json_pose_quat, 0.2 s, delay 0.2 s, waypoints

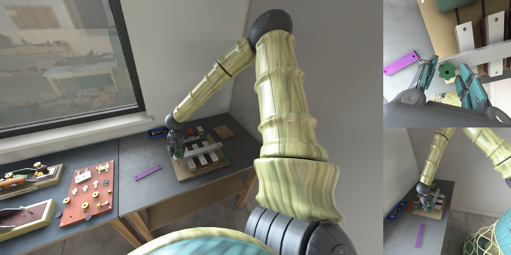R 629 -283 113, 0 -1 -100, -70 -71 1, 50. Base. Camera 121 -48 758, 65 -43 -63, -55 -83 0
{"arm": {"position": [0.629, -0.283, 0.113], "rotation": [0.004, 0.926, -0.378, -0.001], "gripper": 0.050}, "base": [0.000, 0.000, 0.000]}

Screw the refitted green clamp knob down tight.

{"arm": {"position": [0.629, -0.282, 0.113], "rotation": [0.000, 0.978, -0.208, 0.000], "gripper": 0.027}, "base": [0.001, 0.000, 0.000]}
